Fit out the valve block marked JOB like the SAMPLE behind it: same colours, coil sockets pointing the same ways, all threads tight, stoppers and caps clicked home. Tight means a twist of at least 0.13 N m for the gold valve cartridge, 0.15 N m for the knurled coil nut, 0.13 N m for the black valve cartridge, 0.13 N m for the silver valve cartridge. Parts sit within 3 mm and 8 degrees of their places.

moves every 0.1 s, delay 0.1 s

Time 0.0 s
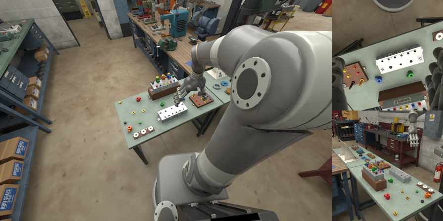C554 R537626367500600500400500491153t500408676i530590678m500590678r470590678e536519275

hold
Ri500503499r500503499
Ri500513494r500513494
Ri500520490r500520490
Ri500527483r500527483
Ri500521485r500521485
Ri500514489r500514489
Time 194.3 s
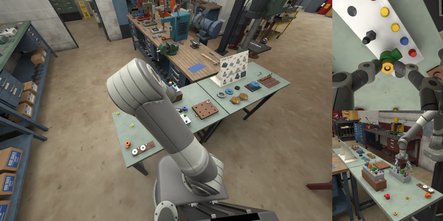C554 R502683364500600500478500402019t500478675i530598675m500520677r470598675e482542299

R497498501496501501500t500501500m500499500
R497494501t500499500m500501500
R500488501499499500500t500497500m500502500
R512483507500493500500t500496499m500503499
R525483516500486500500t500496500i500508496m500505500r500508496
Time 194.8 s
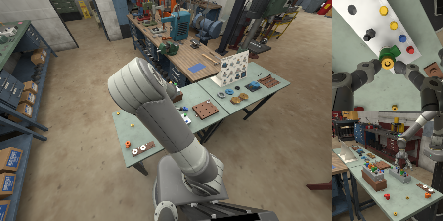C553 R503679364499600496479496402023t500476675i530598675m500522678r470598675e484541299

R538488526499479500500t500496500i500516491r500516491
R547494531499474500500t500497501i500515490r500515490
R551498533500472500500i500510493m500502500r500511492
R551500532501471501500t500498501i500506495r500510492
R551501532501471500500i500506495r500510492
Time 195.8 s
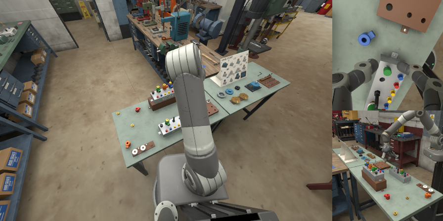C554 R554675398503600496572495431034t500471676i530623658m500528678r470623659e514546329

R551500533501471500500i500501499
R551501533501471500500
R550502533501472500500
R550503533502472500500
R550507532502472500500
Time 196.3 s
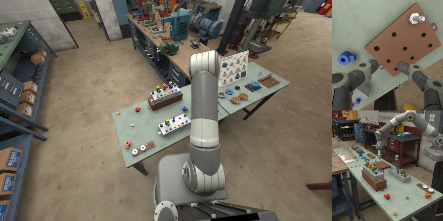C554 R582676416504600498598495479034t500471676i530625657m500528678r470623658e534556342

R548512531501473500500
R538522525501479500500
R526531517501486500500
R512532509501493500500
R502528503
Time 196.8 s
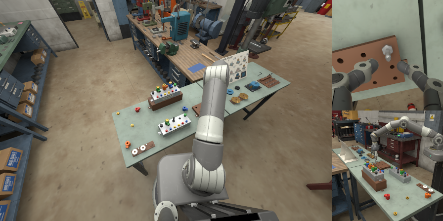C554 R604687429504600499598496518034t500471676i530625657m500528678r470623658e555575351

R497519501
R498510500501500499500
R499504500
hold
hold
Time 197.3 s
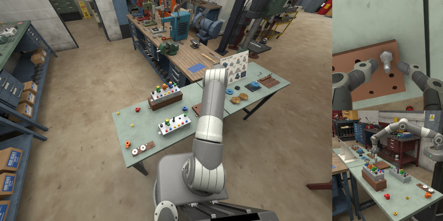C554 R603694429504600500598496519034t500471676i530625657m500528678r470623658e556580353

hold
R500499500t500505500m500496500
hold
R500499500500499500500t500505500m500496500
Rt500505500m500496500
Rt500505500m500496500
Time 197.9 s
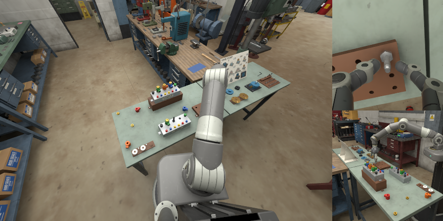C554 R603694429505600501598495520026t500475676i530625657m500524678r470623658e556580353

Rt500505500m500496500
Rt500505500m500496500
R500500500500499500500t500505500m500496500
Rt500505500m500496500
R500500500t500500499m500496500
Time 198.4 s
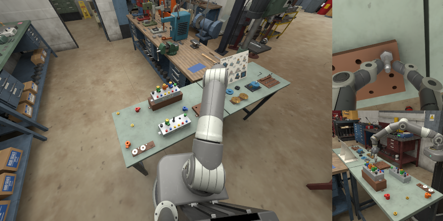C554 R603694429504600501598496520014t500482676i530625657m500518678r470623658e556580353

Rt500499500m500499500
R500499500t500505498i500498502m500494498r500501499
R500495500t500510496i500495505m500489495r500497503
R500487500500499500500t500513495i500493506m500484493r500493506
R499474499i500492507r500490508
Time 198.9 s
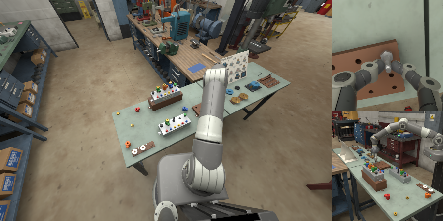C554 R603693429504600501598495521009t500484675i530623659m500516678r470622659e556579353

R496462497500496500500i500492506r500491507
R486455491500485500500i500492506r500493505
R475455483500474500500i500492506r500495503
R465466475500463500500i500492505r500496503
R458479471499455500500i500495503r500495503
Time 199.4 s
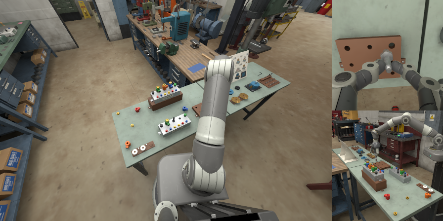C554 R598674425504600503591495542008t500485675i530611668m500515677r470610669e552563345

R456490469498452500500
R456495469499452500500t500510496i500496502r500498501
R456497469499451501500r500497501
R456496469499452500500i500496502r500496502
R455497469499452500500i500496502r500496502
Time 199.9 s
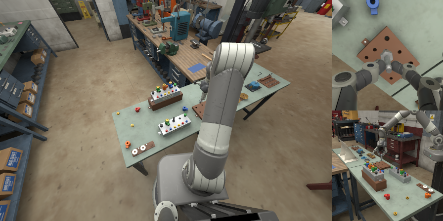C554 R574667409501600505522495597008t500485675i530603673m500515677r470605672e548543328

R455497469499452500500i500496502r500495502
R456497469499452500500
R456498469498452500500i500497501r500496502
R456500470498452500500i500497501r500496502
R457504471499453501500
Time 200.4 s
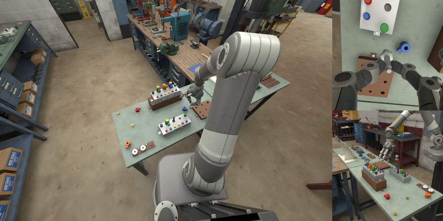C554 R549666392498600504435496576008t500485675i530598675m500515677r470598675e546533314

R462512473499458501500i500498501m500484493
R468520478499465500500
R479525486499478501500
R490524493500490501500
R497517498500496501500
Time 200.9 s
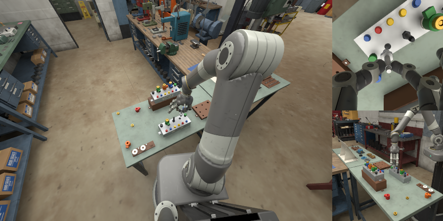C554 R530674379496600500401496514007t500485675i530595676m500515677r470595676e545532313

R499509499500499500500
R500503500
hold
hold
hold
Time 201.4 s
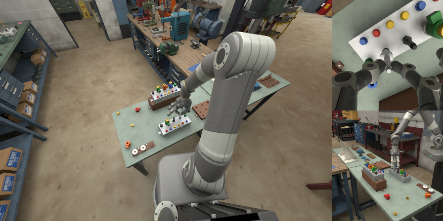C554 R529679378496600500401496511007t500485675i530595676m500515677r470595676e545534316

hold
R500502500
R500504501
R500505501
R500505500
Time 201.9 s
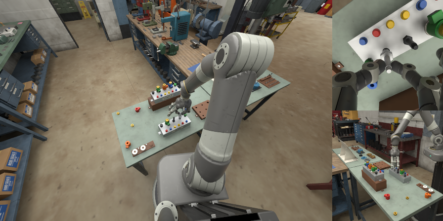C554 R529681378496600500401496511007t500485675i530595676m500515677r470595676e545534317

R500505499
R500505499
R500505500
R501504500
R501504500
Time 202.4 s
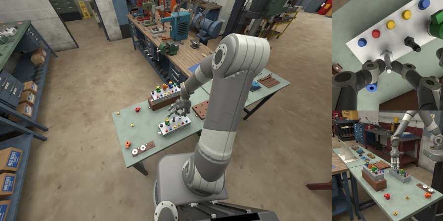C554 R529684378496600500401496511007t500485675i530595676m500515677r470595676e545536319

R501505499
R501505500
R500504500
R500502500
hold
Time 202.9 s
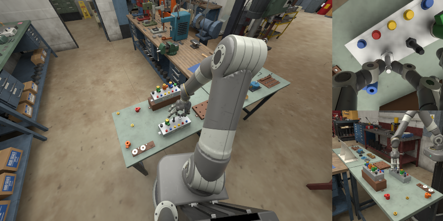C554 R530686378496600500401496511007t500485675i530595676m500515677r470595676e545537321

hold
R500501500500510500500t500517492i500503498m500474487r500503498
R499501500500522500500t500526487m500461477
R499501500500537500500t500527486i500501499m500460476r500501499
R499501500500550500500i500499501
R499501500500556500500i500498501r500498501
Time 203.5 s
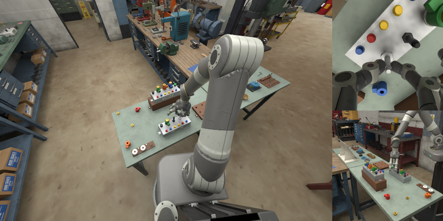C554 R529686378496600502410496543006t500485675i530597675m500514677r470597675e542536320

R499500500500557500500
R499500501500557500500
R499500501500557500500
R499500501500556500500
R499500501500556500500
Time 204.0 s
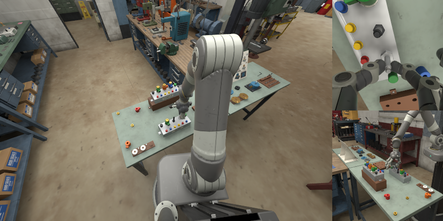C554 R529686378499600504496496600006t500485675i530595676m500514677r470595676e529535319

R499500501500557500500
R500500501500557499500
R500500501500557499500
R500500501500556500500
R500500501500556500500
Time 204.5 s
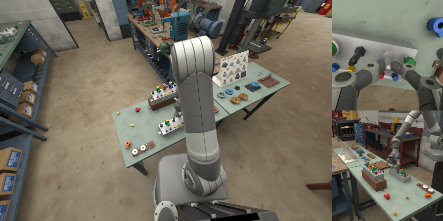C554 R529686378504600502587496550006t500485675i530595676m500514677r470595676e515538319

R501500501500556500500
R501500501500556499500
R501499500500556499500
R501499500500556500500
R501500500500556500500
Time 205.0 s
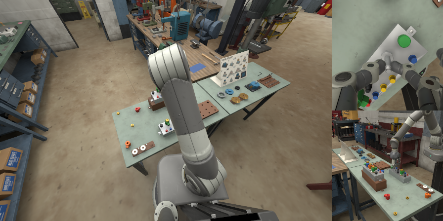C554 R529686378504600497584495447006t500485675i530595676m500514677r470595676e501543319

R501499500500556500500
R501499499500556500500
R501499499500556500500
R500499499500554500500
R500499499500544500500
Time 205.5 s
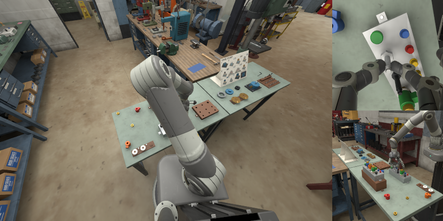C554 R529686378499600496492496400006t500485675i530595676m500514677r470595676e487552320

R500499499500531500500
R500499499500516500500
hold
hold
Rt500521490m500469483
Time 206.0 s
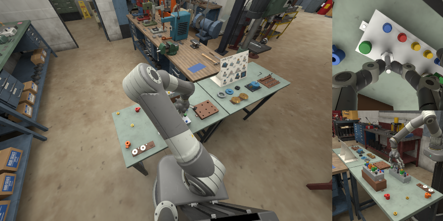C554 R529686378497600497444496417006t500485675i530595676m500514677r470595676e481557320

R499499500500498500500t500507497m500489496
R499499500500495500500t500499500m500501500
R500499499500490500500t500498500m500502500
R500500500500479500500t500498500m500502500
R500500500500467500500
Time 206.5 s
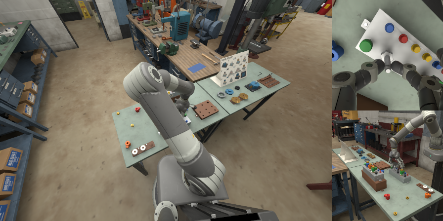C554 R529686378498600496455496411011t500482676i530595676m500516677r470595676e482556320

R499500500500455500500
R500500499500447499500t500500499
R500500499500444500500m500499499
R500499500500443500500m500499500
R500499500500443500500
